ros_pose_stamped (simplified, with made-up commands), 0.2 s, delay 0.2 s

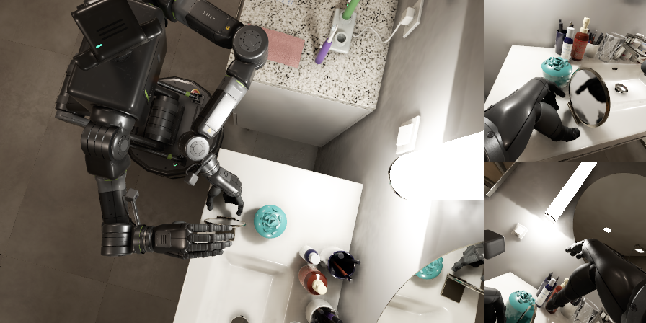R 401 -371 228, 80 24 -55, 54 13 83, 96, tips 15 -12 123, 21 106 124, 4 106 125, -13 107 122, -28 104 102. L 405 -324 42, 6 -72 -70, -100 -8 0, 47, tips 15 -4 125, 15 -90 126, 6 -44 74, -10 -40 66, -22 -39 60. Camera 449 -296 1031, -3 12 -99, 97 25 0
right_pose: {position: {x: 0.4013, y: -0.3705, z: 0.2281}, orientation: {x: 0.535, y: 0.700, z: 0.385, w: 0.275}}
right_gripper: {position: 0.0960}
right_thumb: {thumb_x: 0.0149, thumb_y: -0.0120, thumb_z: 0.1231}
right_index: {index_x: 0.0211, index_y: 0.1057, index_z: 0.1242}
right_middle: {middle_x: 0.0039, middle_y: 0.1063, middle_z: 0.1253}
right_ring: {ring_x: -0.0125, ring_y: 0.1067, ring_z: 0.1216}
right_little: {little_x: -0.0281, little_y: 0.1044, little_z: 0.1022}
left_pose: {position: {x: 0.4052, y: -0.3238, z: 0.0422}, orientation: {x: 0.676, y: -0.625, z: 0.286, w: 0.265}}
left_gripper: {position: 0.0473}
left_thumb: {thumb_x: 0.0149, thumb_y: -0.0044, thumb_z: 0.1247}
left_index: {index_x: 0.0150, index_y: -0.0896, index_z: 0.1256}
left_middle: {middle_x: 0.0060, middle_y: -0.0438, middle_z: 0.0741}
left_ring: {ring_x: -0.0097, ring_y: -0.0404, ring_z: 0.0664}
left_little: {little_x: -0.0216, little_y: -0.0387, little_z: 0.0597}

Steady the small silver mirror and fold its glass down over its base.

right_pose: {position: {x: 0.4293, y: -0.3366, z: 0.2097}, orientation: {x: 0.496, y: 0.748, z: 0.326, w: 0.298}}
left_pose: {position: {x: 0.4147, y: -0.3476, z: 0.0152}, orientation: {x: 0.677, y: -0.625, z: 0.286, w: 0.265}}
left_gripper: {position: 0.0477}
left_thumb: {thumb_x: 0.0145, thumb_y: -0.0039, thumb_z: 0.1240}
left_index: {index_x: 0.0154, index_y: -0.0895, index_z: 0.1249}
left_middle: {middle_x: 0.0060, middle_y: -0.0440, middle_z: 0.0749}
left_ring: {ring_x: -0.0097, ring_y: -0.0406, ring_z: 0.0664}
left_little: {little_x: -0.0206, little_y: -0.0391, little_z: 0.0594}
